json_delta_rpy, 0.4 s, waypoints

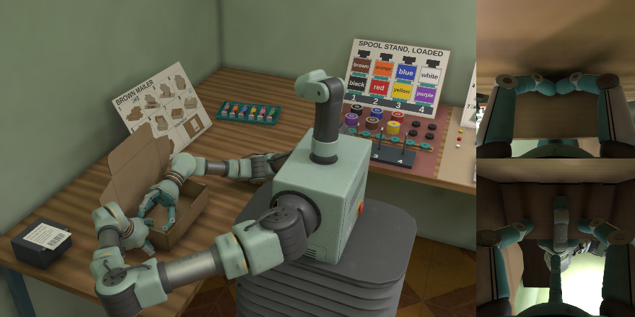R 508 109 880, 1 96 -28, -87 15 48, 72, tips 0 -44 147, 38 22 147, -38 22 147. L 503 120 810, 0 -58 -81, 87 40 -28, 7, tips 0 9 125, 6 -4 123, -16 -11 131. Base. Camera -234 1002 1817, 37 -76 -54, -90 -43 -1

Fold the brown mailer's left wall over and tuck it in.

{"right": {"position": {"x": -0.1, "y": 1.9, "z": -7.0}, "rotation": {"roll": -0.2, "pitch": 0.2, "yaw": -0.3}, "thumb": {"thumb_x": 0.0, "thumb_y": 0.0, "thumb_z": -0.3}, "index": {"index_x": 1.6, "index_y": -0.8, "index_z": 0.4}, "middle": {"middle_x": -0.7, "middle_y": 0.0, "middle_z": -0.4}}, "left": {"position": {"x": -2.1, "y": 0.4, "z": -19.0}, "rotation": {"roll": 0.3, "pitch": 0.7, "yaw": 0.3}, "grip": 0.00, "thumb": {"thumb_x": 0.0, "thumb_y": -9.9, "thumb_z": -4.7}, "index": {"index_x": -13.6, "index_y": 8.2, "index_z": -8.9}, "middle": {"middle_x": 25.2, "middle_y": 16.4, "middle_z": -23.5}}, "base": {"forward": 0.1, "left": -0.3, "turn_left": 0.0}}
